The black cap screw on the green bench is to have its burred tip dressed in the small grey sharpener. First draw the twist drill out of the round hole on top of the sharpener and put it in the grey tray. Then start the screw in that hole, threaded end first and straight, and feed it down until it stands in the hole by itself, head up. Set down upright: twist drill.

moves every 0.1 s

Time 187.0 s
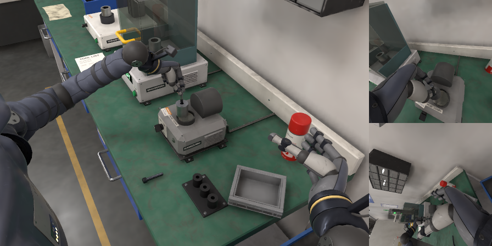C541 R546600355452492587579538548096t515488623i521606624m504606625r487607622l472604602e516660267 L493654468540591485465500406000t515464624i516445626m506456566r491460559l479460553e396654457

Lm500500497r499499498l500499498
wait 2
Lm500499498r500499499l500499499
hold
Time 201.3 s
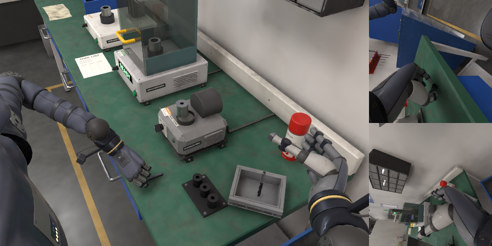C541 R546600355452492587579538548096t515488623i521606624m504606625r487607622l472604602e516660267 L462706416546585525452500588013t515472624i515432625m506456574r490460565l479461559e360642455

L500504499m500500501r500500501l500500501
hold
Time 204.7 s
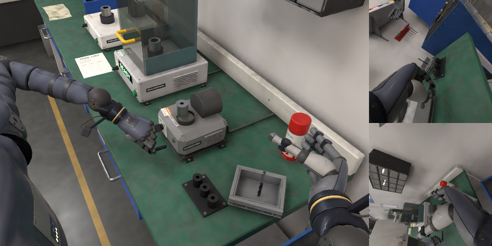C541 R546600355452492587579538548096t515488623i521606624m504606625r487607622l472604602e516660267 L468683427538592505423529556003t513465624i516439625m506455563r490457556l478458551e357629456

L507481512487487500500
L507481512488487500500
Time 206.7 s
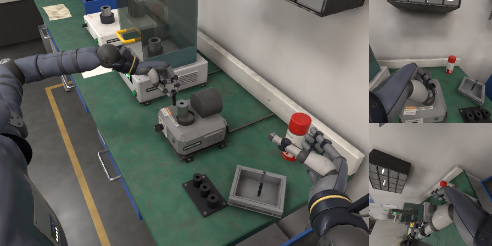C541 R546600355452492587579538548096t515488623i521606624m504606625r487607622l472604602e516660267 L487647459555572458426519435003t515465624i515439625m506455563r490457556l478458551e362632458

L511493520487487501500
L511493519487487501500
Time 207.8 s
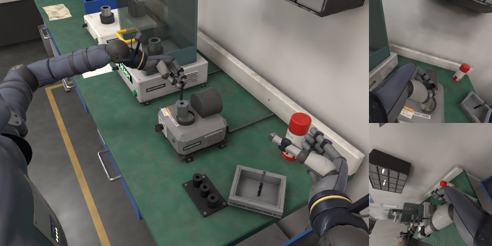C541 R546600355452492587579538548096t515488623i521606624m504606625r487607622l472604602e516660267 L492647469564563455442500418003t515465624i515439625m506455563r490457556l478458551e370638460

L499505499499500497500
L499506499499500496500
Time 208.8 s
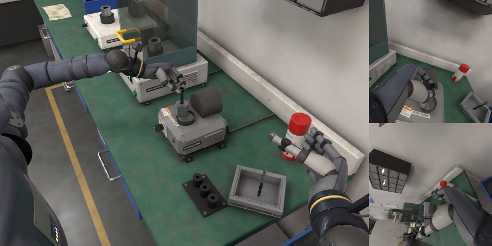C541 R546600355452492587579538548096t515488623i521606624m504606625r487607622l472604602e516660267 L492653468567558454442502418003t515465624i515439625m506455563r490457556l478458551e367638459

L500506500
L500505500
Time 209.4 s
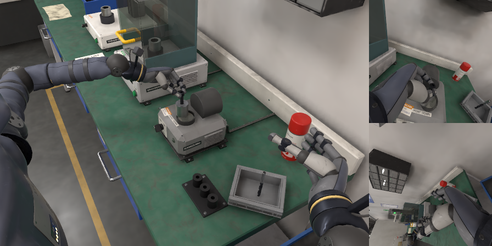C541 R546600355452492587579538548096t515488623i521606624m504606625r487607622l472604602e516660267 L492657468567558454442502418003t515465624i515439625m506455563r490457556l478458551e366639458

L500505500
L500505500
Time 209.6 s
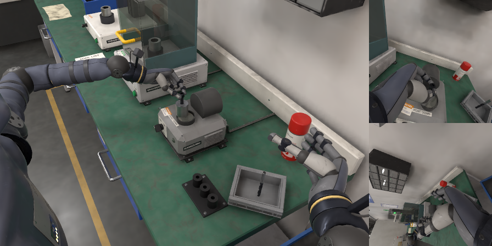C541 R546600355452492587579538548096t515488623i521606624m504606625r487607622l472604602e516660267 L492658468567558454442502418003t515465624i515439625m506455563r490457556l478458551e366639458

L500505500t506462480
L500505500
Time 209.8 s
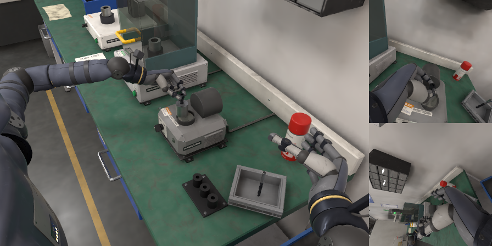C541 R546600355452492587579538548096t515488623i521606624m504606625r487607622l472604602e516660267 L492659468567558454442502418003t515465624i515439625m506455563r490457556l478458551e366640458

L500505500
L499505500
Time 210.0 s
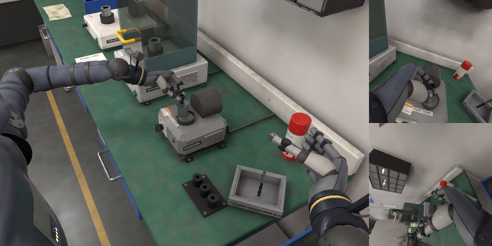C541 R546600355452492587579538548096t515488623i521606624m504606625r487607622l472604602e516660267 L492660468567558454442502418003t515465624i515439625m506455563r490457556l478458551e366640458

L499505500
L500504500
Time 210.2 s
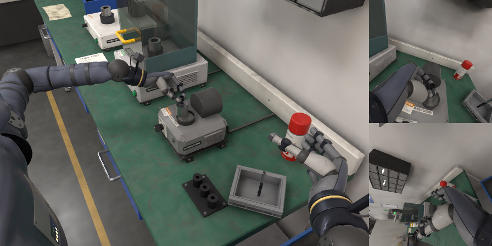C541 R546600355452492587579538548096t515488623i521606624m504606625r487607622l472604602e516660267 L492662468567558454442502418003t515465624i515439625m506455563r490457556l478458551e366640458

L500504500
L500504500
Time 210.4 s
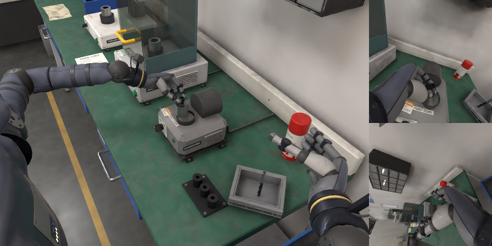C541 R546600355452492587579538548096t515488623i521606624m504606625r487607622l472604602e516660267 L492663468567558454442502418003t515465624i515439625m506455563r490457556l478458551e366641458

L500504500
L500504500
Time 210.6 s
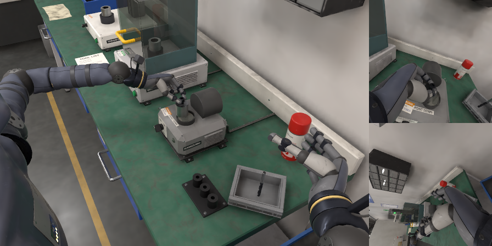C541 R546600355452492587579538548096t515488623i521606624m504606625r487607622l472604602e516660267 L492663468567558454442502418003t515465624i515439625m506455563r490457556l478458551e366641458

hold
hold
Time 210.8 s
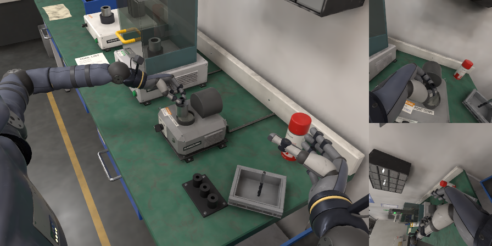C541 R546600355452492587579538548096t515488623i521606624m504606625r487607622l472604602e516660267 L492663468567558454442503418003t515465624i515439625m506455563r490457556l478458551e366641458

hold
hold
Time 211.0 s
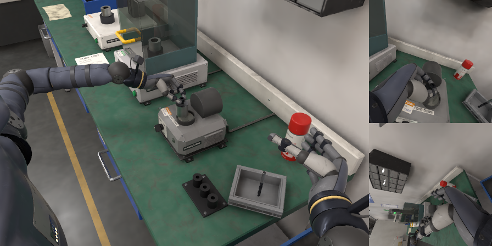C541 R546600355452492587579538548096t515488623i521606624m504606625r487607622l472604602e516660267 L492663468567558454442503418003t516465624i515439625m506455563r490457556l478458551e366641458

hold
hold
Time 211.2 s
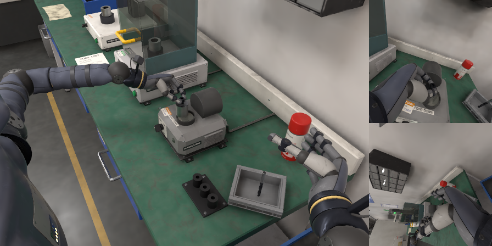C541 R546600355452492587579538548096t515488623i521606624m504606625r487607622l472604602e516660267 L492663468567558454442503418003t516465624i515439625m506455563r490457556l478458551e366641458

L500500500500500500500
Lt504463480i508538478
hold
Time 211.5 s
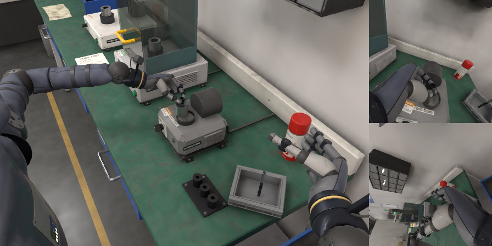C541 R546600355452492587579538548096t515488623i521606624m504606625r487607622l472604602e516660267 L492663468567558454442503418003t516465624i515439625m506455563r490457556l478458551e366641458

hold
L500500500
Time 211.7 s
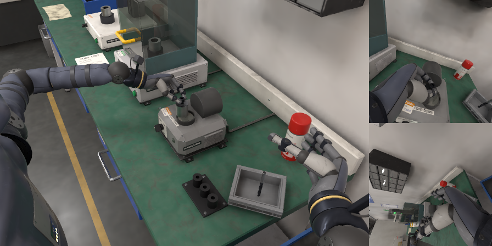C541 R546600355452492587579538548096t515488623i521606624m504606625r487607622l472604602e516660267 L492663468567558454442503418003t515465624i516439625m506455563r490457556l478458551e366641458

hold
hold
hold
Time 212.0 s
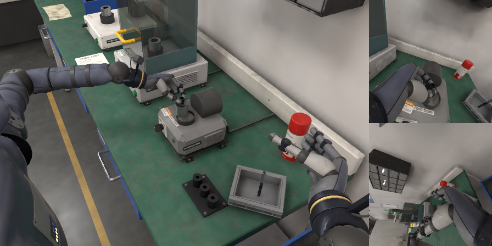C541 R546600355452492587579538548096t515488623i521606624m504606625r487607622l472604602e516660267 L492663468567558454442503418003t515465624i516439625m506455563r490457556l478458551e366641458

hold
Lt502478491i504523490
Lt500498499i500502499
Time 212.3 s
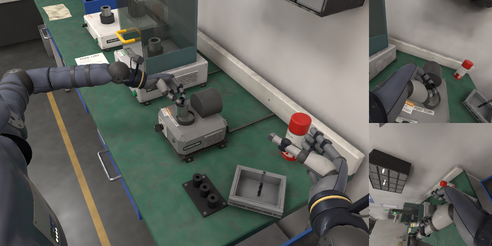C541 R546600355452492587579538548096t515488623i521606624m504606625r487607622l472604602e516660267 L492663468567558454442503418003t515465624i516439625m506455563r490457556l478458551e366641458

Lt500501500i500499500
Lt500502500i499497500
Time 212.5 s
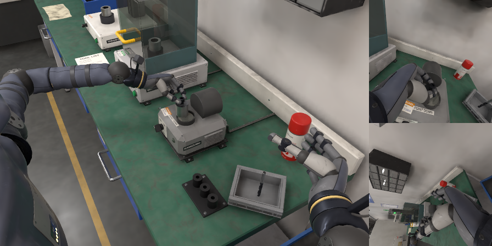C541 R546600355452492587579538548096t515488623i521606624m504606625r487607622l472604602e516660267 L492663468567558454442503418006t515467624i516437625m506455563r490457556l478458551e366641458

Lt500503500i500497500
Lt500509500i500493500m500500502r500501502l500501501
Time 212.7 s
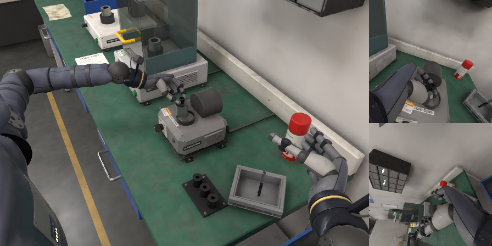C541 R546600355452492587579538548096t515488623i521606624m504606625r487607622l472604602e516660267 L492663468567558454442503418008t515468624i515435625m506455563r490457556l478458551e366641458

Lt500511500i500492500m500501505r500501504l500502504
Lt500508500i499496500m500500506l500501503
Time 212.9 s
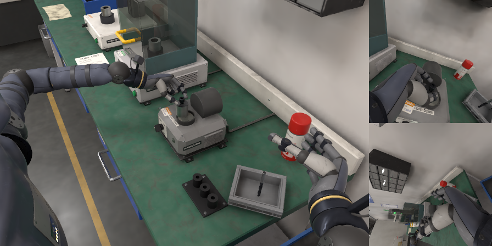C541 R546600355452492587579538548096t515488623i521606624m504606625r487607622l472604602e516660267 L492663468567558454442503418019t515477624i515429625m506456566r490458559l478460553e366641458

Lt500503500m500500506r500501506l501501505
Lm500500506r500500504
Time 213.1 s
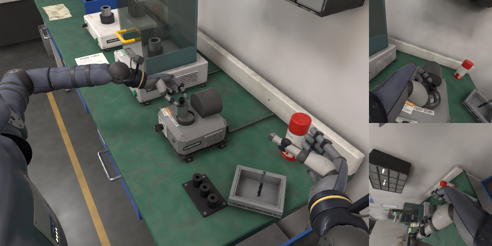C541 R546600355452492587579538548096t515488623i521606624m504606625r487607622l472604602e516660267 L492663468567558454442503418021t515478624i515429625m506456569r490459560l478460555e366641458

L499497500m500500502r500500503l500500503
L496493502500500501500m500500502r500500502l500500502
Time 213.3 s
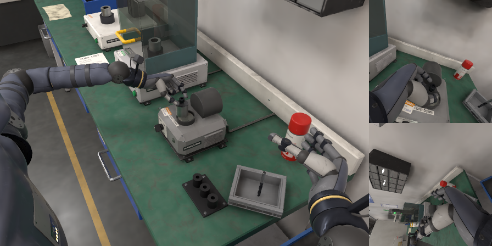C541 R546600355452492587579538548096t515488623i521606624m504606625r487607622l472604602e516660267 L492663468567558454442503418021t515478624i515429625m506456571r490459563l478460557e366641458

L492487505m500500502r500500502
L488479507m500501503
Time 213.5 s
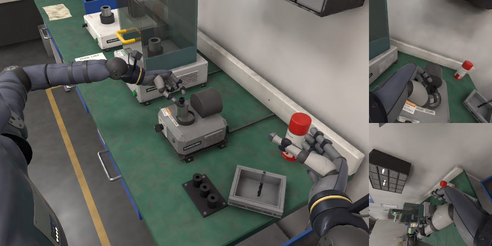C541 R546600355452492587579538548096t515488623i521606624m504606625r487607622l472604602e516660267 L490659470567559454442502418020t515478624i515429625m506456573r490459565l478460558e365638458

L485475510m500500502r500501501l501500501
L482475512m500500501r500501501
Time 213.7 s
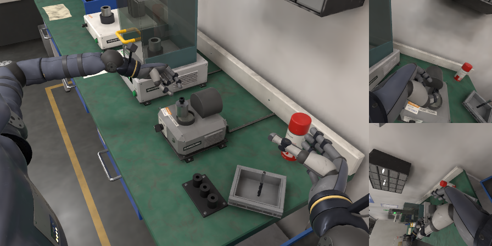C541 R546600355452492587579538548096t515488623i521606624m504606625r487607622l472604602e516660267 L486654472567559454442502418020t515478624i515429625m506457574r490459565l479460559e362634458

L481477513
L482480513
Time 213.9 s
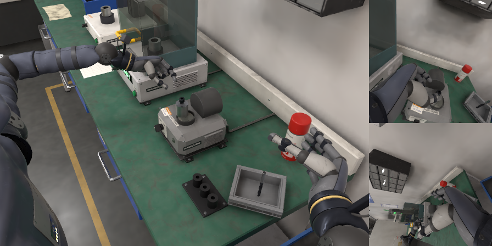C541 R546600355452492587579538548096t515488623i521606624m504606625r487607622l472604602e516660267 L482649475567559454442502418020t515478624i515429625m506456574r490460566l479460559e358628457

L484483511l500501501
L486485509
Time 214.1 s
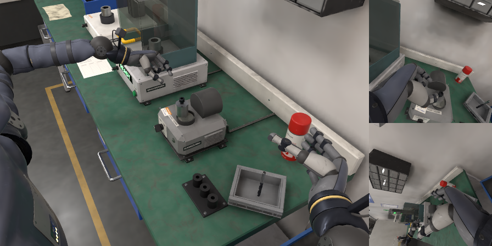C541 R546600355452492587579538548096t515488623i521606624m504606625r487607622l472604602e516660267 L479645477567559454442502418020t515478624i515429625m506456574r490460566l479461560e356623456

L490489507
hold
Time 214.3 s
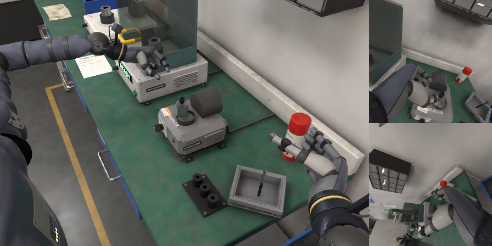C541 R546600355452492587579538548096t515488623i521606624m504606625r487607622l472604602e516660267 L477643478567559454442502418020t515478624i515429625m506456574r490460566l479461560e354620455

L499499501
hold
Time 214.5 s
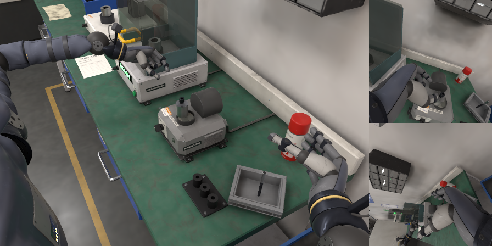C541 R546600355452492587579538548096t515488623i521606624m504606625r487607622l472604602e516660267 L477643479567559454442502418020t515478624i515429625m506456574r490460566l479461560e354620455

hold
hold
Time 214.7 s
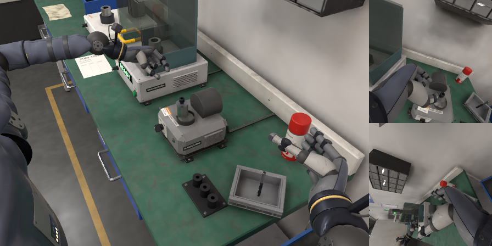C541 R546600355452492587579538548096t515488623i521606624m504606625r487607622l472604602e516660267 L477643479567559454442502418020t515478624i515429625m506456574r490460566l479461560e354620455

hold
hold
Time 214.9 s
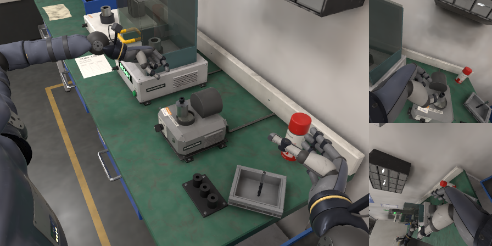C541 R546600355452492587579538548096t515488623i521606624m504606625r487607622l472604602e516660267 L477643479567559454442502418020t515478624i515429625m506456574r490460566l479461560e354620455

hold
hold
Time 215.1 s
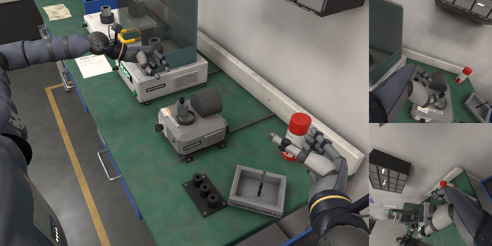C541 R546600355452492587579538548096t515488623i521606624m504606625r487607622l472604602e516660267 L477643479567559454442502418020t515478624i515429625m506456574r490460566l479461560e354620455

done
